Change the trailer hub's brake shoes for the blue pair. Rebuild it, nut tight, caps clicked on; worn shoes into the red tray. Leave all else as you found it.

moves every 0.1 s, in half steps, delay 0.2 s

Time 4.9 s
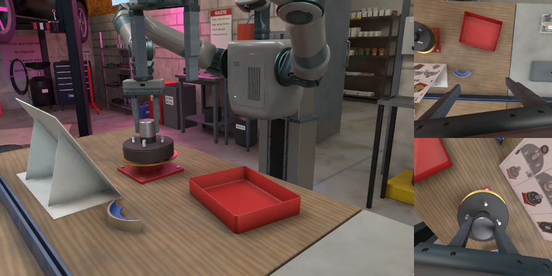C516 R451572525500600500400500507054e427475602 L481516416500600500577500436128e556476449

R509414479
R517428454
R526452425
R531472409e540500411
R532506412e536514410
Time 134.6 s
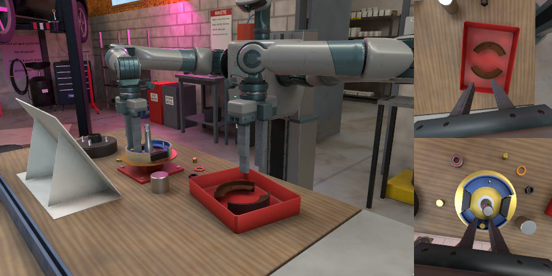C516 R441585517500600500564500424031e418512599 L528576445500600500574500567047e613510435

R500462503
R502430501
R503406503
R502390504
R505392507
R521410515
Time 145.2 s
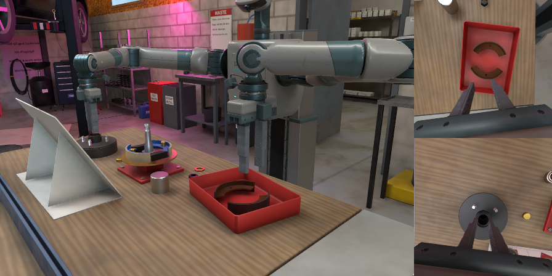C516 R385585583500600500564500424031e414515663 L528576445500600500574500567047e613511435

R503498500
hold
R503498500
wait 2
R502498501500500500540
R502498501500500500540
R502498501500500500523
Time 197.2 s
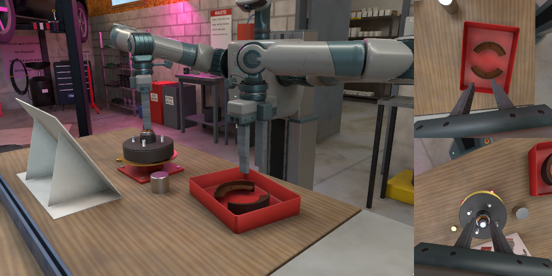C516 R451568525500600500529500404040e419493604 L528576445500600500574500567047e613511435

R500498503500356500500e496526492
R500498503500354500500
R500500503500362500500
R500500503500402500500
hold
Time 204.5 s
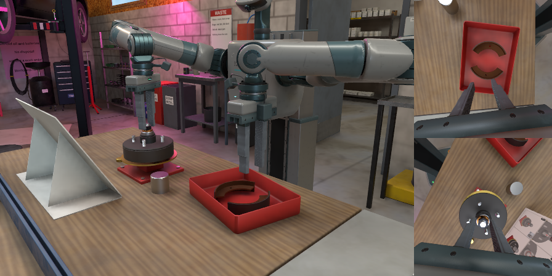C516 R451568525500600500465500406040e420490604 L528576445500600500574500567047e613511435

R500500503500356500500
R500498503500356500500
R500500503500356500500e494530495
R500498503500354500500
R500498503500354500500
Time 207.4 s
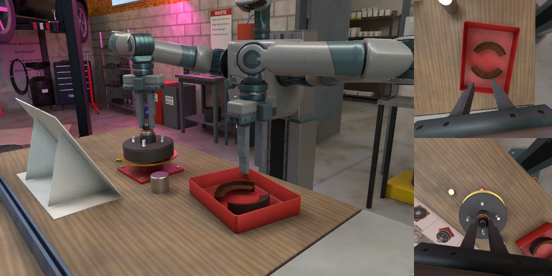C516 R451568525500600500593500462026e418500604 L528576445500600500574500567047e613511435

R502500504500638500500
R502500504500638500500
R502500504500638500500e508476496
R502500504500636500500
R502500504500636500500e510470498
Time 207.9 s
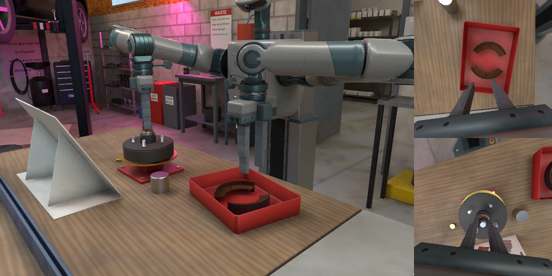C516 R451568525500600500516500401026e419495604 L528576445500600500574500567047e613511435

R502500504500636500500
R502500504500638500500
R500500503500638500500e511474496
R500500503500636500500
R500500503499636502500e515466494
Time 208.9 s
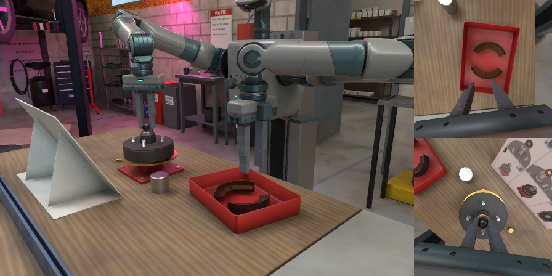C516 R451568525501600500405500532026e424481604 L528576445500600500574500567047e613511435

R500500503500636500500
R500500503500638500500e529458487
R500500503502634501500
R500500503502622501500
R500500503500606500500
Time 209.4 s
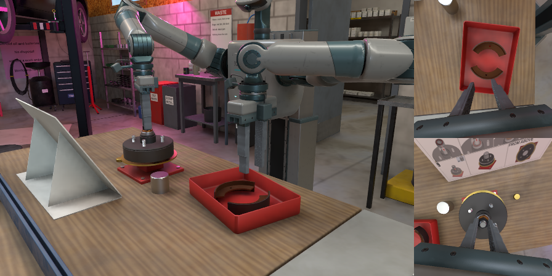C516 R451568525501600500479500598026e429473603 L528576445500600500574500567047e613511435

R500500503500584500500
R500500503500566500500
R500500503500542500500
hold
hold
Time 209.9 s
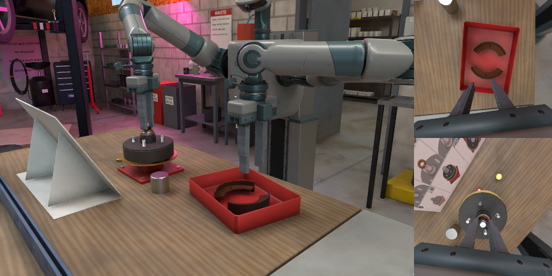C516 R451568525500600500543500590027e434465601 L528576445500600500574500567047e613511435

hold
hold
R499498504500506500522
hold
hold
hold
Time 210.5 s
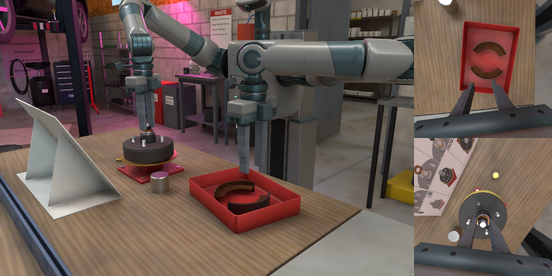C516 R451569525500600500549500587048e435464601 L528576445500600500574500567047e613511435

R502490501
R502474501
R496454507
R487440515500498500500
R468440533500496500500
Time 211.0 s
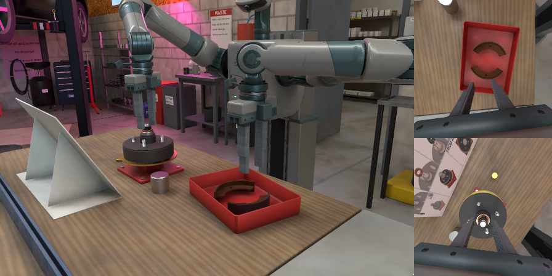C516 R451566525500600500550500586050e435464601 L528576445500600500574500567047e613511435

R444450552500494500500
R429472563500494500500
R430496562500494500500
R440528554502494501500
R444560552502492501500
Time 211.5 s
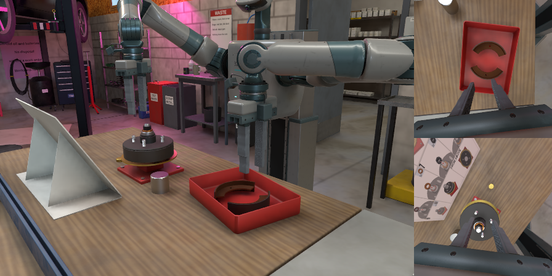C516 R441556533500600500547500588050e433461613 L528576445500600500574500567047e613511435

R444584552502490501500e455562535
R438600555500488500500e447582539
R440606554500488500500e447590539
R445612551500490500500e448604537
R454616543499490502500e456600528
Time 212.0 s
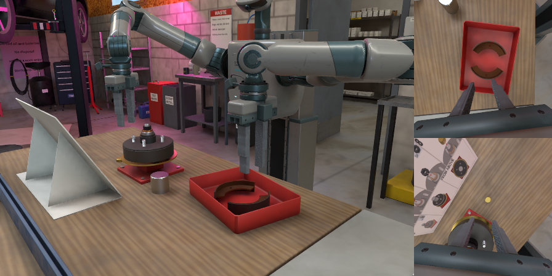C516 R428571544500600500541499591050e425471623 L528576445500600500574500567047e613511435

R463616535499492502500
R473602527499492502500
R481580520e479568506
R489550514e484560507
R494524508e489540507
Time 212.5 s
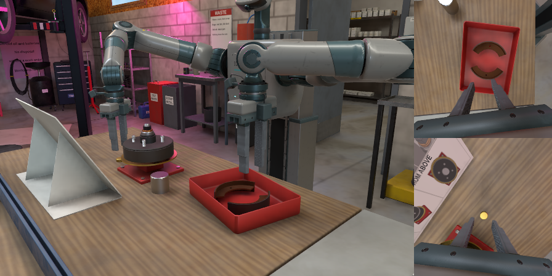C516 R419596552501600500535500594050e416490629 L528576445500600500574500567047e613511435

hold
R500500503
hold
hold
R502512501
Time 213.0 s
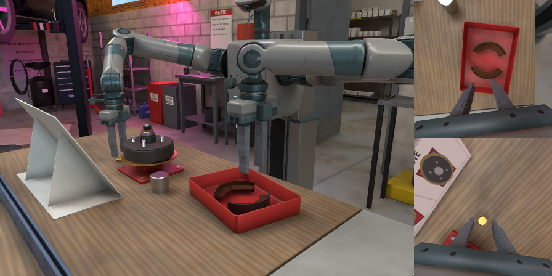C516 R417601553500600500534500594050e413498631 L528576445500600500574500567047e613511435

R500524500
R500532500
R500528500
R502518501
hold
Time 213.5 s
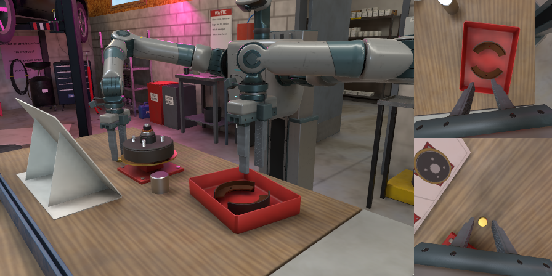C516 R417605553500600500534500594050e413500630 L528576445500600500574500567047e613511435

hold
hold
R500498503
R500498503500498500460
R500498503500498500460
R500498503500500500460
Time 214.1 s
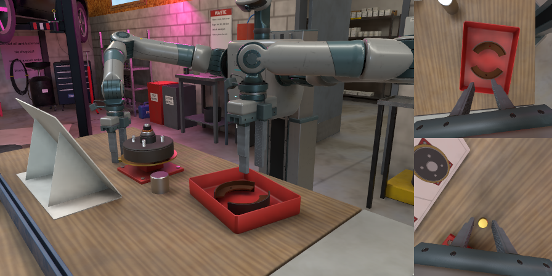C516 R418606553500600500534500594050e413501629 L528576445500600500574500567047e613511435

R500498503500500500490
R502496501500500500490
R502486501500500500490
R502472501
R502450501
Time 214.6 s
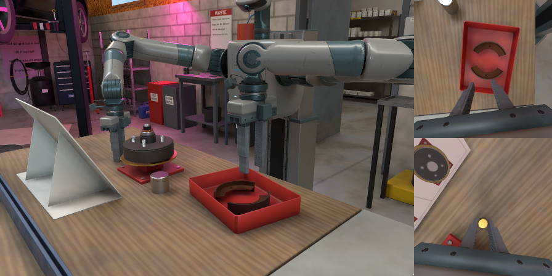C516 R417606553500600500534500594027e413501629 L528576445500600500574500567047e613511435

R503428500
R512404492
R525386482e518438494
R540380471e522432479
R550384461
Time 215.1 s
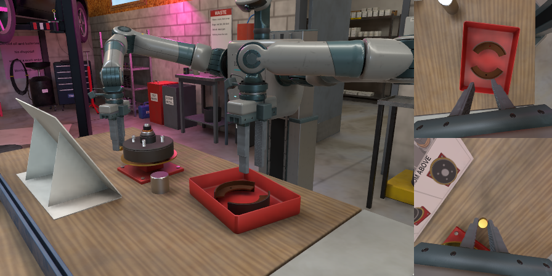C516 R418593552500600500534500594027e414495631 L528576445500600500574500567047e613511435

R565396450
R575404440
R582410436
R585416432
R585440432
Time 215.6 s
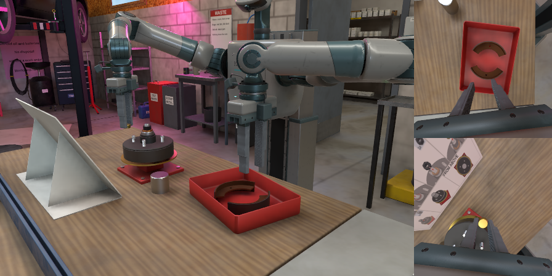C516 R431569542500600500534500594027e419481625 L528576445500600500574500567047e613511435

R582468436e534470419
R569494445
R553504458
R530506476
hold
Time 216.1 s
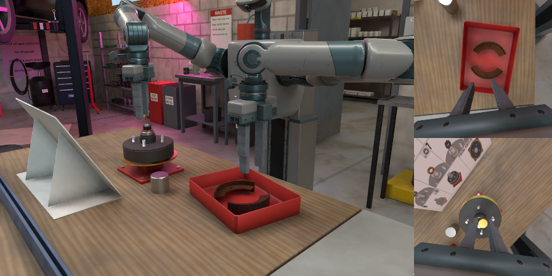C516 R448560528500600501534499594027e427472609 L528576445500600500574500567047e613511435

R504500501
hold
hold
R500506503
R500512503
R500518503
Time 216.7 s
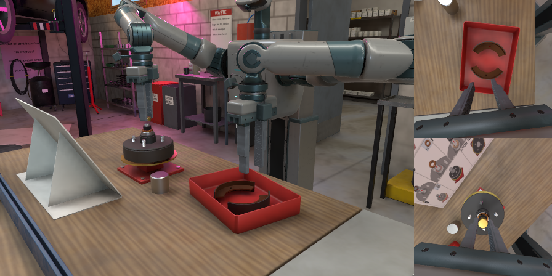C516 R451561525500600500534500594027e428472605 L528576445500600500574500567047e613511435

R500520503
R500520503
R500520503
R500518503
R500520503
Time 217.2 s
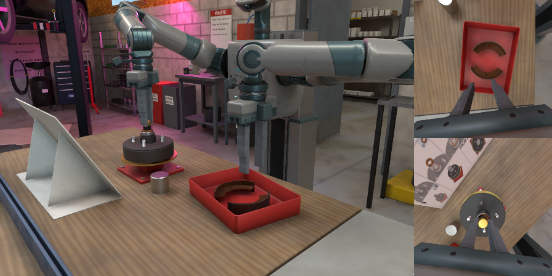C516 R451565525500600501534499594027e428474604 L528576445500600500574500567047e613511435

R500522503
hold
hold
R500510503500502500500
R502502504
R502496504
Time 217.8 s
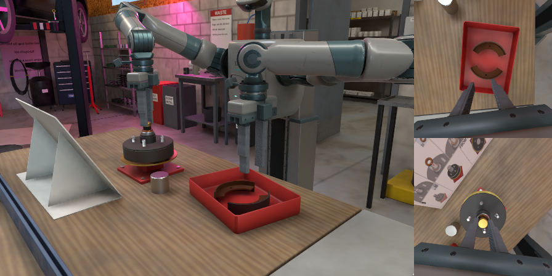C516 R451566525500600500534500594027e427475604 L528576445500600500574500567047e612511435

R502494504500500500500
R500492503
hold
hold
hold
R500492503500500500540
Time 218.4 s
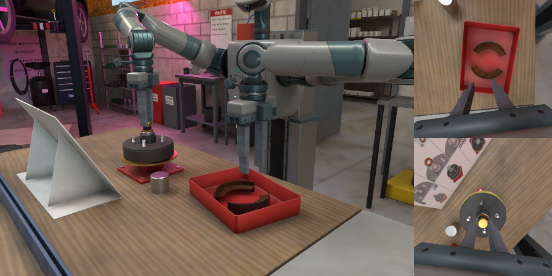C516 R451566525500600500534500594027e427474604 L528576445500600500574500567047e613511435

R500492503500500500540
R502494504500500500539
hold
hold
hold
R500496503
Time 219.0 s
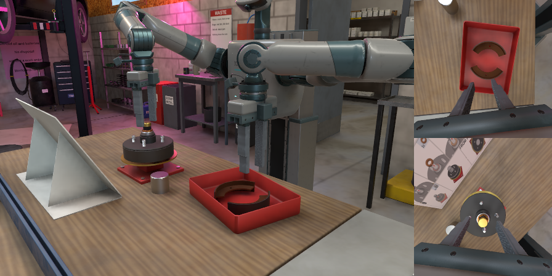C516 R451565525500600500534500594075e428474604 L528576445500600500574500567047e613511435

R500482503
R503468500500496500500
R507456482500480500500
R515452460500460500500
R525460432500434500500
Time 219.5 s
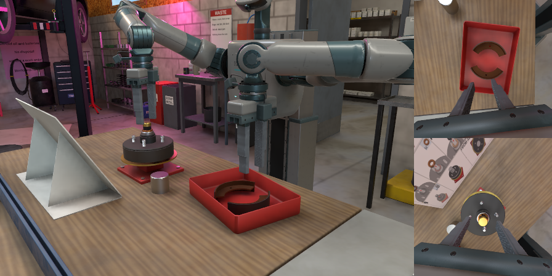C516 R451562525500600500533500594075e428473604 L528576445500600500574500567047e613511435

R532474415500412500500
R532496412500400500500
R529520418500396500500
R526542425497392500500
R523560431497386500500e513568425
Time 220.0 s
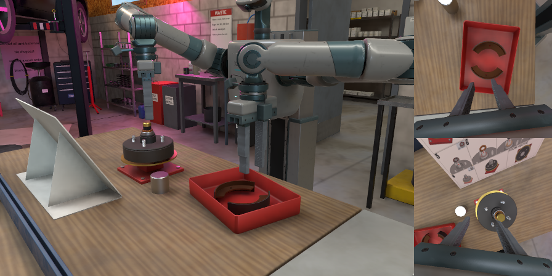C516 R456556509500600501477499597075e432476592 L528576445500600500574500567047e613511435

R524570434497384500500
R524576434499384502500
R524582434499392502500
R524584437500402500500
R517586452498428499500
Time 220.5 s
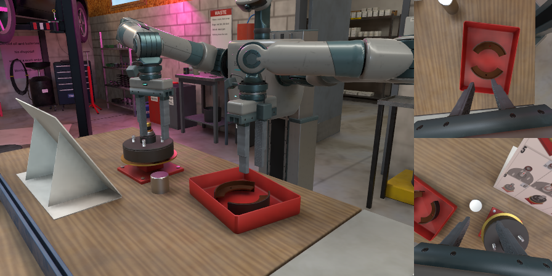C516 R462570493500600501412499547075e435490575 L528576445500600500574500567047e613511435

R511584471497456500500
R505572488497480500500
R503554497
R500532500
hold
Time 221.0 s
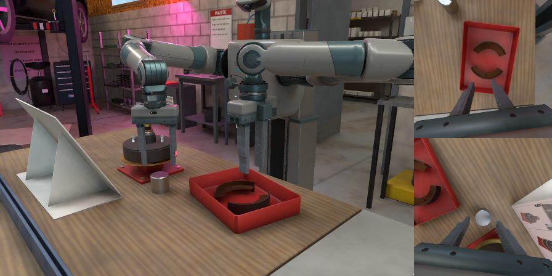C516 R465588485500600501400500507075e439505565 L528576445500600500574500567047e613511435

hold
hold
hold
R500516503
R500534503
R502556501
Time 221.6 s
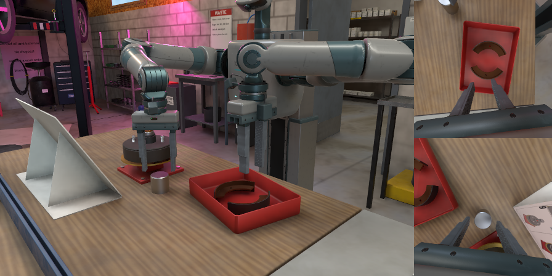C516 R465591485500600500400500507075e439508565 L528576445500600500574500567047e613511435

R500564500
R502558501
R500542503
R502520504
hold
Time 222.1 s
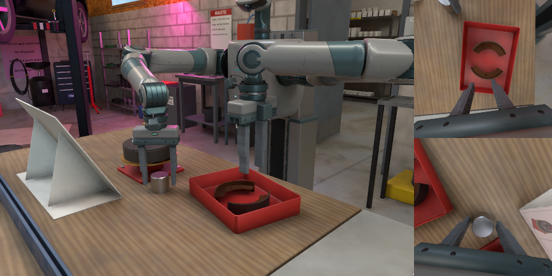C516 R464603484500600500400500507075e439514563 L528576445500600500574500567047e613511435

R500500503
hold
hold
R500498503499500502460
R500496503499500502460
R500496503500500500460
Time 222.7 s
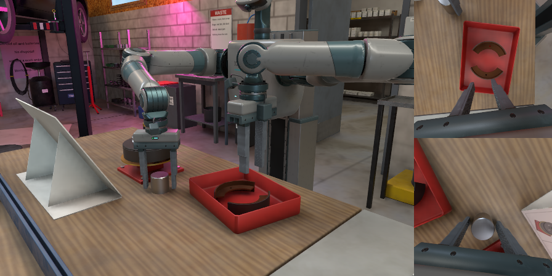C516 R464605484500600500400500507072e439516563 L528576445500600500574500567047e613511435

R500496503500500500490
R500490503500500500490
R503476503500500500490
R500452503
R500424503
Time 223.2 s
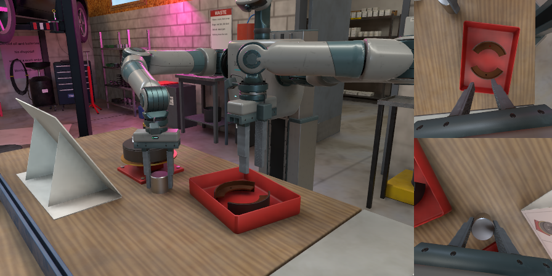C516 R464604484499600500400499507054e439516563 L528576445500600500574500567047e613511435

R500398510
R495378522
R490374541e485422540
R481380560e477426553
R477388577e469428568
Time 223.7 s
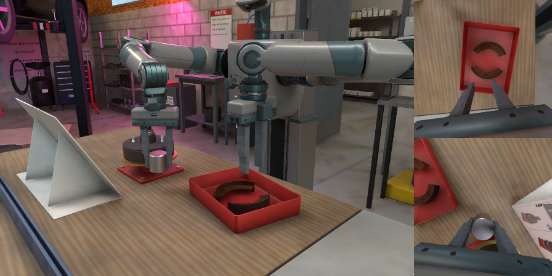C516 R464585486499600500400499507054e438506566 L528576445500600500574500567047e613511435

R471394588
R471400595
R471410598
R468434601
R466468607
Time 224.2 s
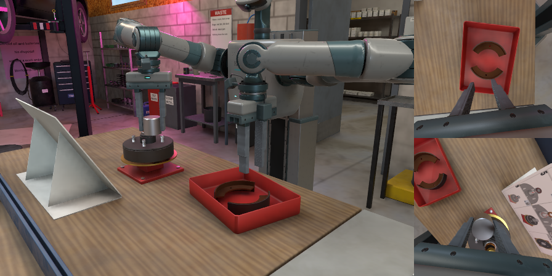C516 R458562503499600499400499507054e431490582 L528576445500600500574500567047e613511435

R467498603
R473512586
R481512557
R490506531
hold
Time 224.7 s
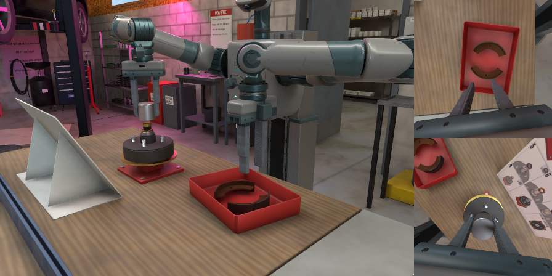C516 R451557523500600499400500507054e423486602 L528576445500600500574500567047e613511435

hold
hold
hold
hold
R500506503
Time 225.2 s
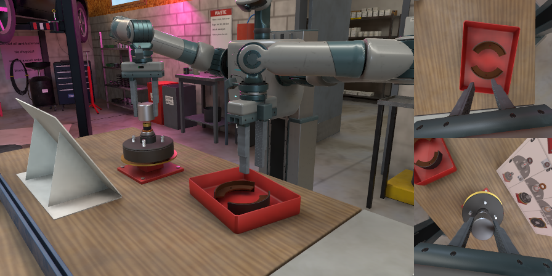C516 R451558525500600500400500507054e421487605 L528576445500600500574500567047e613511435

R502512501
R502522501
R502526501e498512496
R500538503e495518496
R500546503e494524495
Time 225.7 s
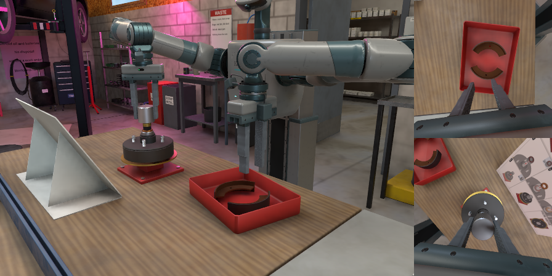C516 R451561525500600500400500507054e421488605 L528576445500600500574500567047e613511435

R500546503
R500540503
R502528501
R502522504
R502518504
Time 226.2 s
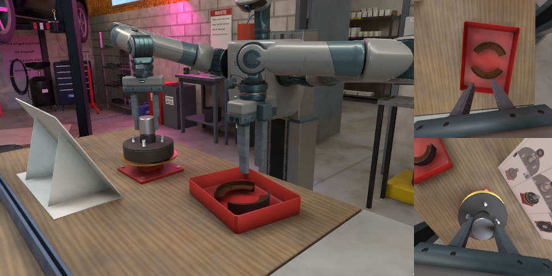C516 R450570525500600500400500507054e420492604 L528576445500600500574500567047e613511435

R500518503
hold
hold
hold
hold
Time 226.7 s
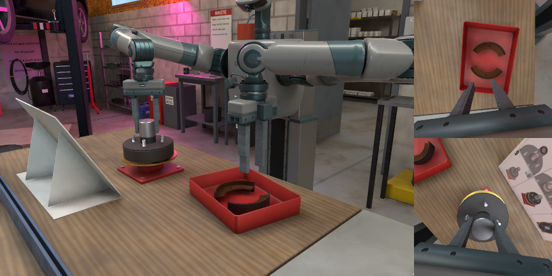C516 R451572525500600500400500507054e419494603 L528576445500600500574500567047e613511435

hold
R500508503
R500502503
R500496503
R500494503
R500492503
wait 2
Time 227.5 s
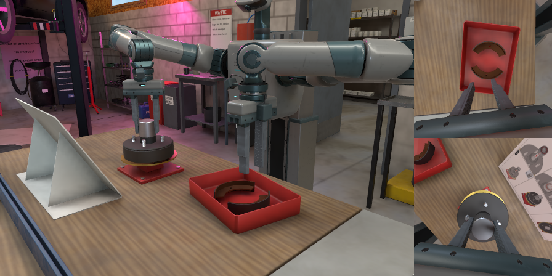C516 R451572525500600500400500507054e419494604 L528576445500600500574500567047e613511435

R502492501500498500536
hold
hold
R500500503500500500500
R500490503
R500472503
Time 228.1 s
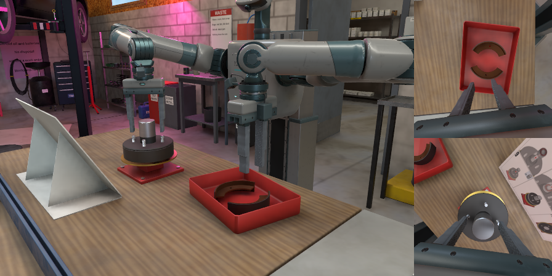C516 R451571525500600500400500506090e420494604 L528576445500600500574500567047e613511435

R502444504
R504418508
R512404523
R527402546e512442536
R540406567e510440550
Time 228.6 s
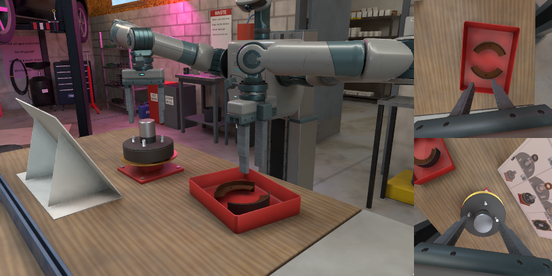C516 R451562525500600500400500506090e420490605 L528576445500600500574500567047e613511435

R547408581e511440559
R545418577
R537436562
R524458540
R513478521
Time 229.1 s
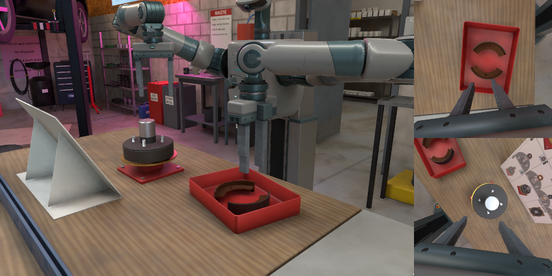C516 R459542539499600499400499506090e423477615 L528576445500600500574500567047e613511435

R505492509
hold
hold
hold
hold
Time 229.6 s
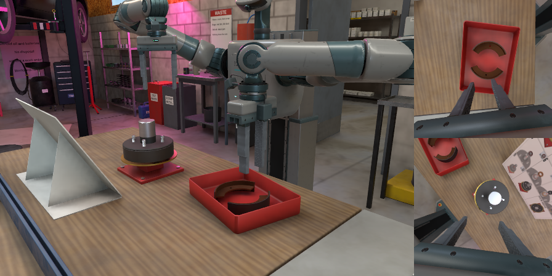C516 R461538542500600500400500506090e424474619 L528576445500600500574500567047e613511435

hold
hold
hold
hold
hold
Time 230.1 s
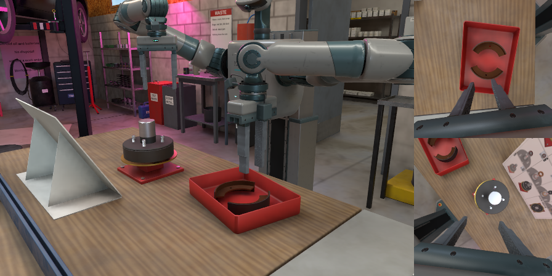C516 R461538542500600500400500506090e424474619 L528576445500600500574500567047e613511435

hold
hold
hold
hold
hold
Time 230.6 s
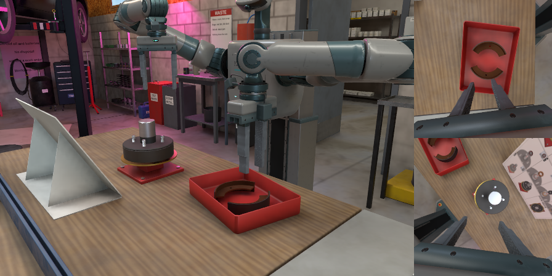C516 R461538542500600500400500506090e424474619 L528576445500600500574500567047e613511435

done
